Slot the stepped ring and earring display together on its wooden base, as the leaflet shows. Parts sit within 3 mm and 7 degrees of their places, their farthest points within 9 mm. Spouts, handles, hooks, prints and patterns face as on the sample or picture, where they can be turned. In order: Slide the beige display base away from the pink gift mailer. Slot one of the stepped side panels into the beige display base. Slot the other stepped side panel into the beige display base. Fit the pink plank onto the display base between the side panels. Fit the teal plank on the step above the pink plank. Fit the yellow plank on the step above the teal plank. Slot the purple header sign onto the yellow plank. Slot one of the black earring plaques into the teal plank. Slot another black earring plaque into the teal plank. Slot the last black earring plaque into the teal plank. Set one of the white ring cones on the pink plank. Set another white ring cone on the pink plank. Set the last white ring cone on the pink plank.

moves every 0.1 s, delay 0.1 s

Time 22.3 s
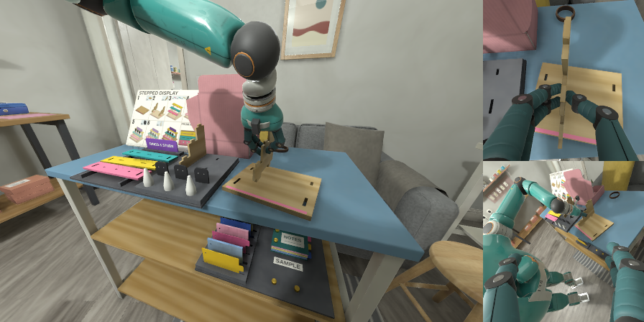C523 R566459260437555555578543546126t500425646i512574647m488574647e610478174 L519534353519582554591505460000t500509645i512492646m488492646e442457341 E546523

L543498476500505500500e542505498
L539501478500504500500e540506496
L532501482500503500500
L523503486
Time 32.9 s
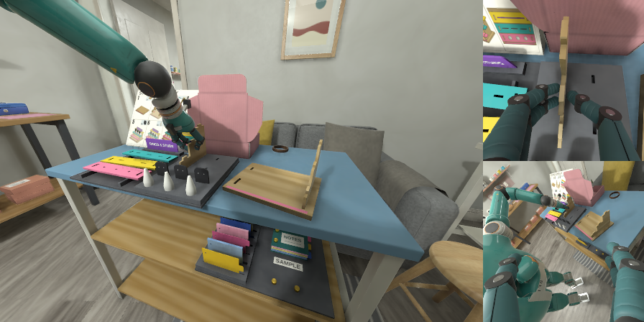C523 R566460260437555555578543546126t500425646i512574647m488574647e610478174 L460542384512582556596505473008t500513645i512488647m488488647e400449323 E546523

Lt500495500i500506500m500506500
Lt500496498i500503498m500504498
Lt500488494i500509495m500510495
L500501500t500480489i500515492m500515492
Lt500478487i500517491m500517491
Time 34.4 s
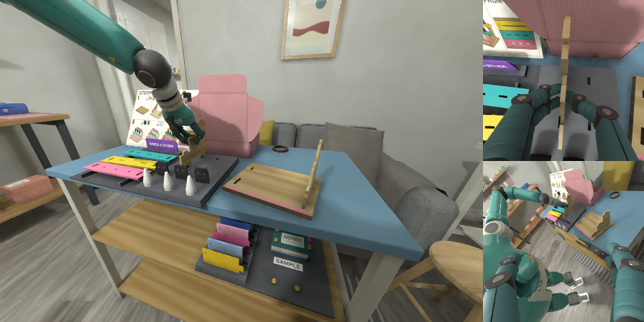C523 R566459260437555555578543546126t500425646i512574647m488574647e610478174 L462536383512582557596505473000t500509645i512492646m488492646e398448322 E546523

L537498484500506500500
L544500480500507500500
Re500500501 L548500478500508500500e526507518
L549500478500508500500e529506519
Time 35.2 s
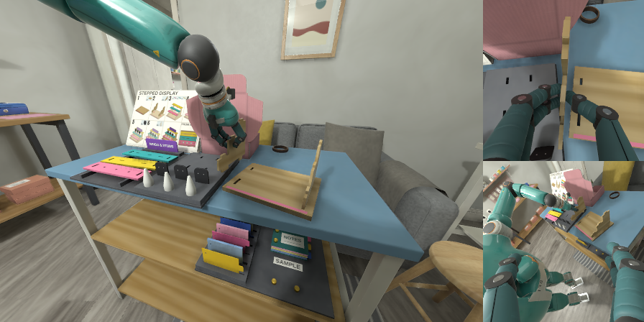C523 R566460260437555555578543546126t500425646i512574647m488574647e610478174 L496534367522582553589505455000t500509645i512492646m488492646e416454334 E546523

L515507494
L506510497
L501508499
L500503500
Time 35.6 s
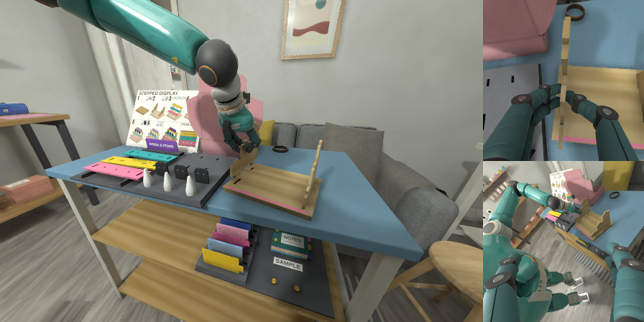C523 R566460260437555555578543546126t500425646i512574647m488574647e610478174 L504537363523582553588505453000t500509645i512492646m488492646e423456337 E546523

hold
hold
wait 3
L499504501500500499500
L499508501501501499500
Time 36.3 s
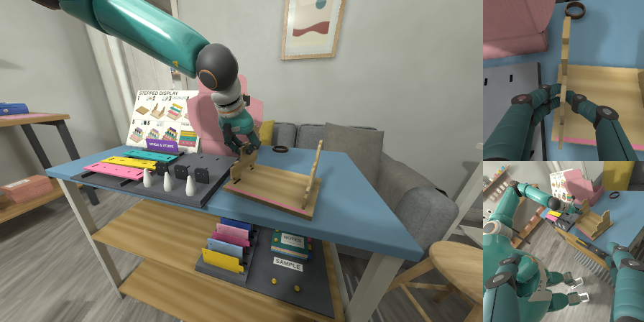C523 R566460260437555555578543546126t500425646i512574647m488574647e610478174 L504538363523582553588505453000t500509645i512492646m488492646e423457337 E546523

L499508501
L500505500
L500504500
L500504500
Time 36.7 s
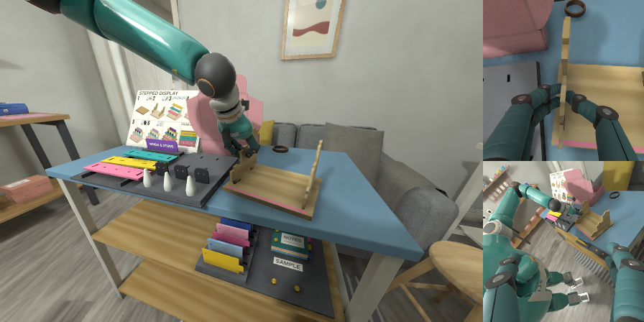C523 R566460260437555555578543546126t500425646i512574647m488574647e610478174 L504541364524581553588505452000t500509645i512492646m488492646e423458337 E546523

L500504500
L500505500
L500505500
L500505500
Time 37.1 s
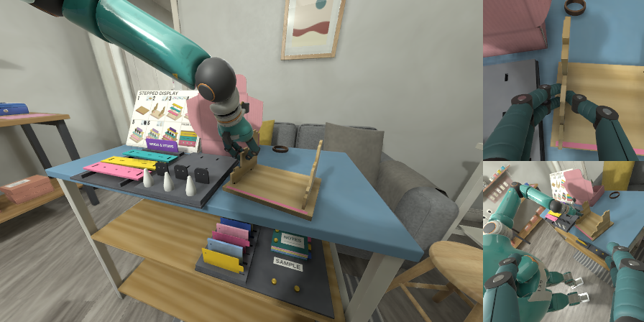C523 R566460260437555555578543546126t500425646i512574647m488574647e610478174 L504543364524581553588505452000t500509645i512492646m488492646e424459338 E546523

L500505500
L500506500
L500507500
L500510500
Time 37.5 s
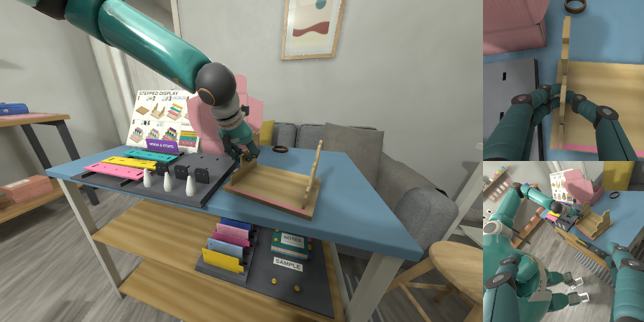C523 R566460260437555555578543546126t500425646i512574647m488574647e610478174 L504544364524581553588505452000t500509645i512492646m488492646e424460338 E546523

L499512500
L499514500
hold
hold
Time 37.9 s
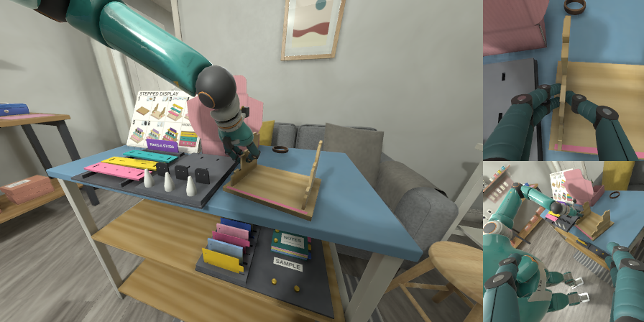C523 R566460260437555555578543546126t500425646i512574647m488574647e610479174 L504545364525580554588505452000t500508644i512491646m488491646e425461338 E546523

hold
hold
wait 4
L498512501
L498510501
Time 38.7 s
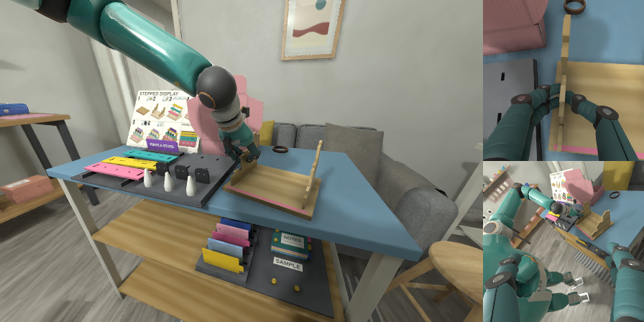C523 R566460260437555555578543546126t500425646i512574647m488574647e610479174 L504545364525580554588505452000t500508644i512491646m488491646e425461339 E546523

L498507500499500500500
L499504500500500500500
L500501500
hold
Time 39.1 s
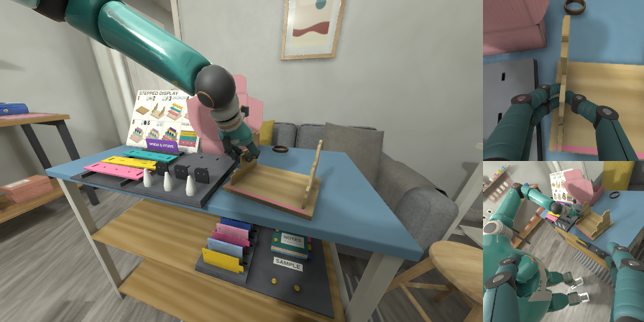C523 R566460260437555555578543546126t500425646i512574647m488574647e610478174 L504545364525580554588505453000t500508644i512491646m488491646e424461338 E546523

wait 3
Lt500484492i500514494m500514494
Lt500495497i500505498m500505498
Lt500501500i500499500m500499500
Lt500502500i500498500m500498500
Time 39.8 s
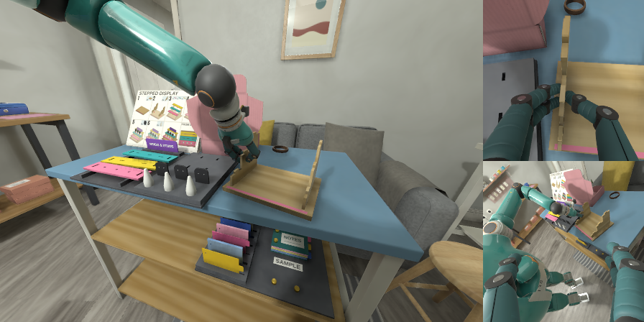C523 R566460260437555555578543546126t500425646i512574647m488574647e610478174 L504545364525580554588505453001t500509644i512491647m488491646e424461338 E546523

Lt500503500i500497500m500497500
Lt500504500i500496500m500496500
Lt500508501i500492500m500493500
Li500494500
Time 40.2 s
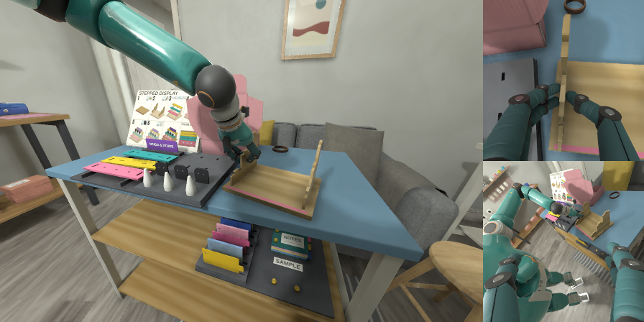C523 R566460260437555555578543546126t500425646i512574647m488574647e610478174 L504545364525580554588505452006t500512644i512488647m488488646e424461338 E546523

hold
hold
hold
hold
L500492500t500509500i500491500m500491500
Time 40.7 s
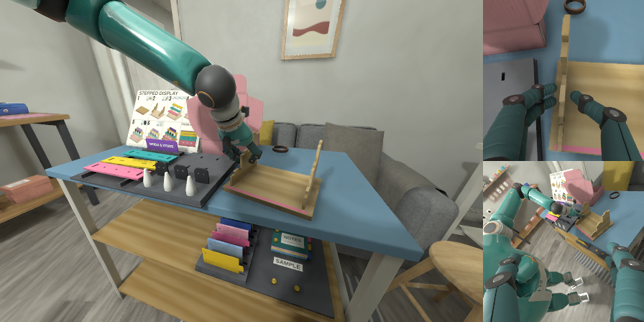C523 R566460260437555555578543546126t500425646i512574647m488574647e610478174 L504545364525580554588505452020t500519645i512482647m488482646e425461338 E546523

L500483500t500517500i500483500m500483500e497488498
L500471500500499499500t500516500i500484500m500484500
L499462501499497499500i500489500
L494455503497493499500m500495500
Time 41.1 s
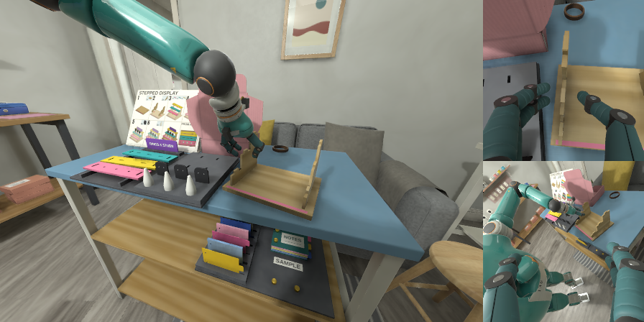C523 R566459260437555555578543546126t500425646i512574647m488574647e610478174 L504537364525580554588504453046t500533646i512469647m488469646e423456337 E546523

L486457506495489498500t500502500
L476465510494485498500
L468475513494483497500
L462486515494483497500
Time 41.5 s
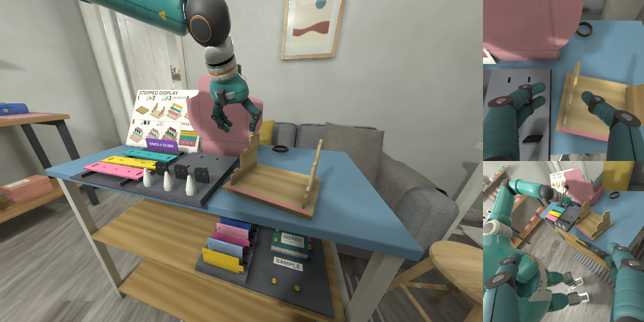C523 R566459260437555555578543546126t500425646i512574647m488574647e610478174 L498520366519583553594499467055t500537645i512465647m488464646e415449332 E546523

L459493516493483497500
L457498516493483497500
L457499517493482497500
L457499515493482497500
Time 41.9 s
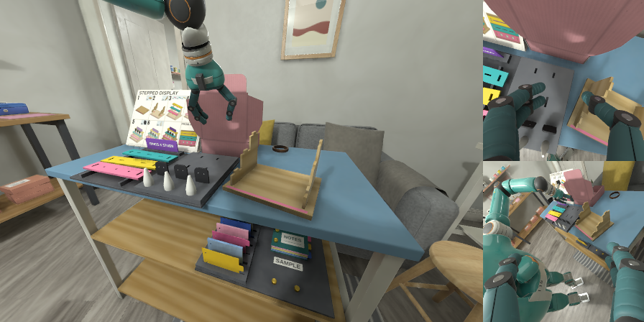C523 R566459260437555555578543546126t500425646i512574647m488574647e610478174 L480516373511587548599492492055t500537645i512465647m488464646e404446325 E546523

L456499512494483497500
L455499508494483498500
L454499505493483498500
L455498501493482497500e481499481
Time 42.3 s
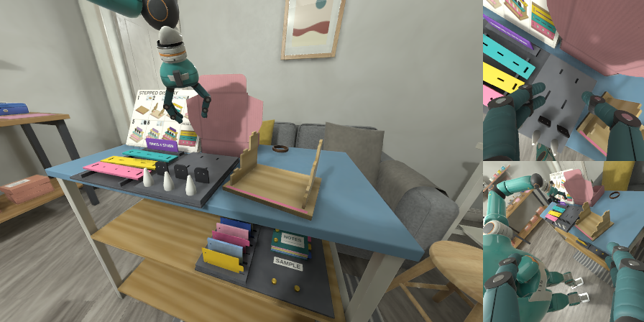C523 R566459260437555555578543546126t500425646i512574647m488574647e610478174 L461515378503591541597488519055t500537645i512464647m488464646e396444318 E546523

L455498497493482497500
L455498493493483497500
L455499490493483497500
L456499487494482497500
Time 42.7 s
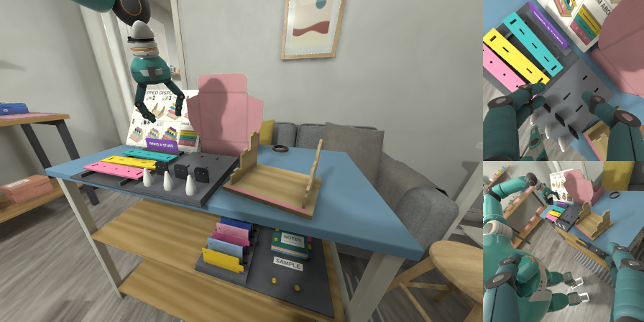C523 R566459260437555555578543546126t500425646i512574647m488574647e610478174 L441514377498595531588487545055t500537645i512464647m488464646e388443309 E546523

L458499484494482497500
L458499482493483497500e485500476
L458499481493483497500e486501476
L459502481493483497500e488500477
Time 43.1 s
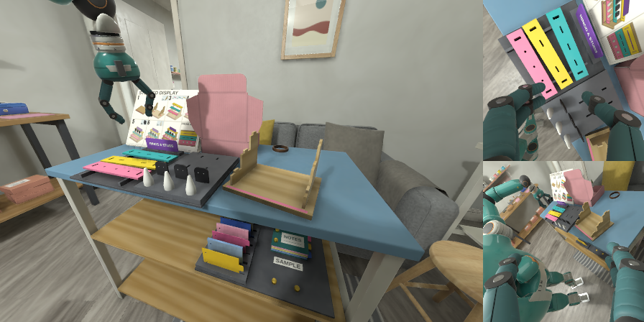C523 R566459260437555555578543546126t500425646i512574647m488574647e610478174 L422514370496598521573488567055t500537645i512464647m488464646e381442299 E546523

L461507481493483498500e491499480
L466516483493483498500
L473527487493484497500
L481538492494484497500
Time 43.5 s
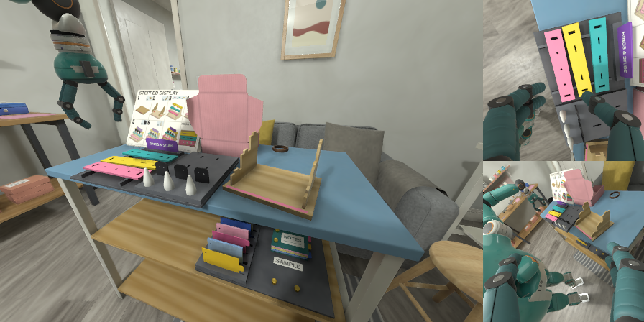C523 R566459260437555555578543546126t500425646i512574647m488574647e610478174 L406517362497599510553494585055t500537645i512464647m488464646e377442290 E546523

L490546496494485498500e505505516
L496547498496489498500e507507520
L499542500498493499500e508506520
L499533499
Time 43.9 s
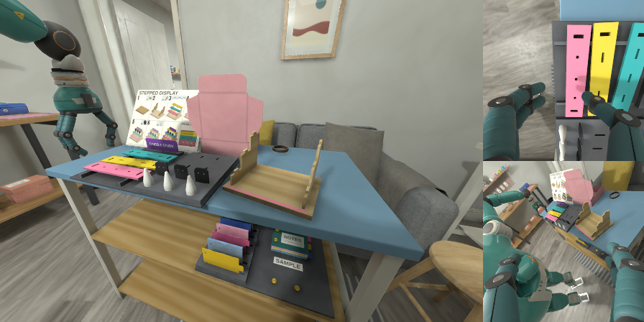C523 R566459260437555555578543546126t500425646i512574647m488574647e610478174 L401536359500600501534499594055t500537645i512464647m488464646e379444296 E546523

L501522500
L500511500500500500500
L500503500
hold
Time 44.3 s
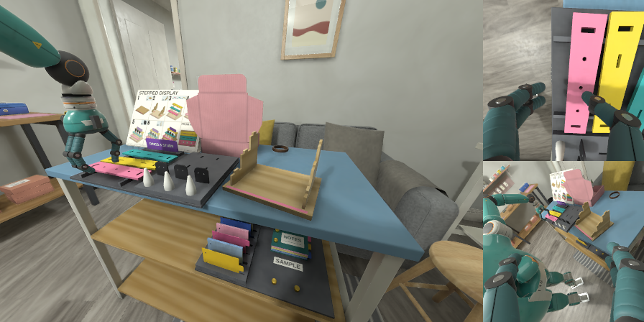C523 R566459260437555555578543546126t500425646i512574647m488574647e610478174 L401546359500600500531500595055t500537645i512464647m488464646e381445301 E546523

hold
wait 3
L500504501
L500508502
L500510502
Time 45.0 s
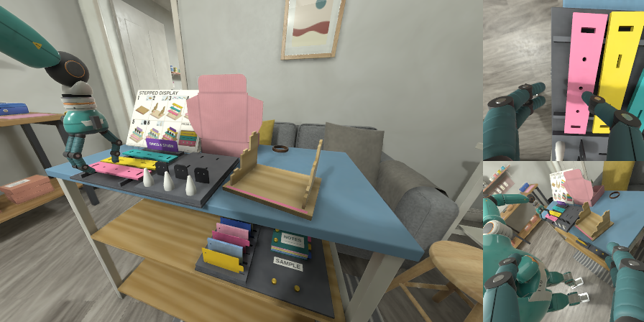C523 R566459260437555555578543546126t500425646i512574647m488574647e610478174 L401547360500600500531500595055t500537645i512464647m488464646e382445301 E546523

L500510501
L500509501
L500507499
L499503496
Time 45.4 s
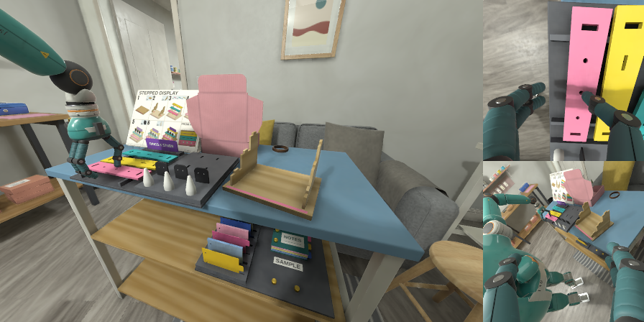C523 R566459260437555555578543546126t500425646i512574647m488574647e610478174 L400551360500600500531500595055t500537645i512464647m488464646e383446304 E546523

L497503492
L497503490
L497501489
L497495492t500496500
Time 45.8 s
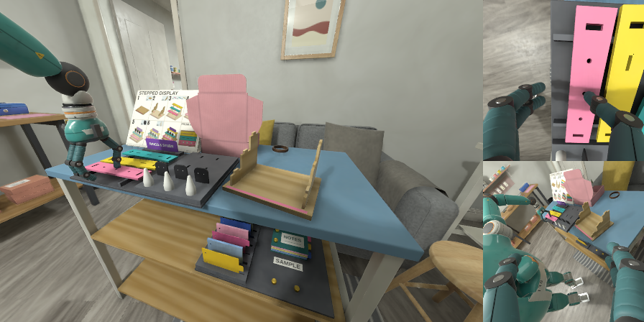C523 R566460260437555555578543546126t500425646i512574647m488574647e610478174 L400552358500600501531499595059t500540645i512464647m488464646e382445303 E546523

L499489498t500496500e495501492
L502488506t500498500
L505492513t500499500
L506498517t500501500
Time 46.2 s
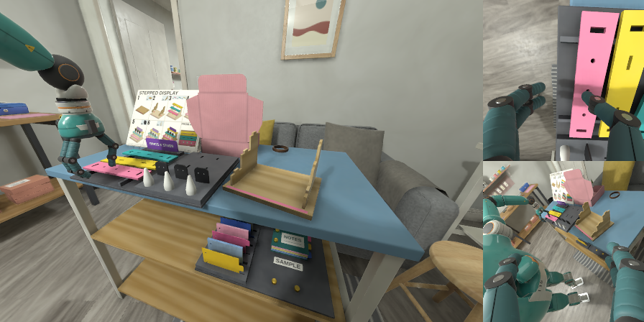C523 R566459260437555555578543546126t500425646i512574647m488574647e610478174 L399548357500600500531500595055t500536645i512464647m488464646e381445300 E546523

L506502517
L504502511
hold
hold
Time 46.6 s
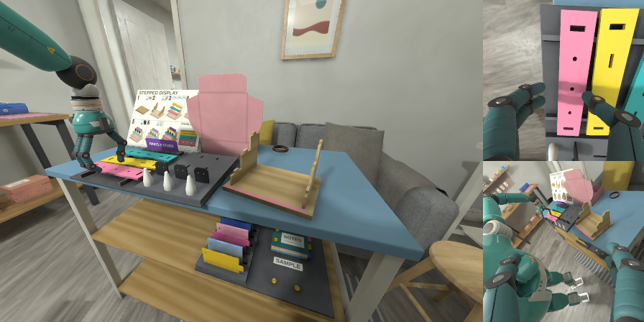C523 R566459260437555555578543546126t500425646i512574647m488574647e610478174 L402548364500600500531500595056t500537645i512464647m488464646e384446305 E546523

hold
hold
hold
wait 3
L498501495
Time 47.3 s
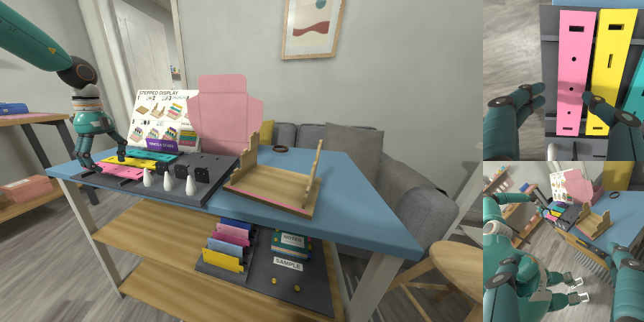C523 R566459260437555555578543546126t500425646i512574647m488574647e610478174 L402548364500600500531500595056t500537645i512464647m488464646e384446305 E546523

L497503490
L497506490
L498509494
L499509498
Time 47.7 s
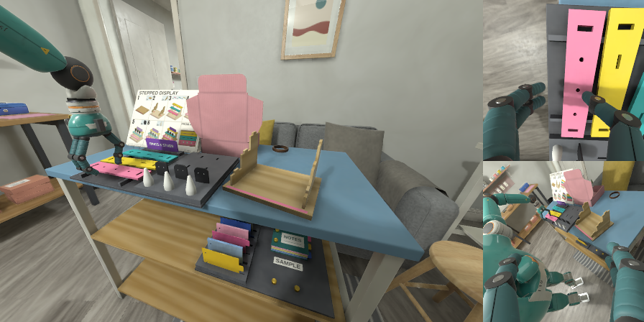C523 R566459260437555555578543546126t500425646i512574647m488574647e610478174 L401549361500600500531500595056t500537645i512464647m488464646e383445304 E546523

L499507499
L498504496
L497503491
L496503489
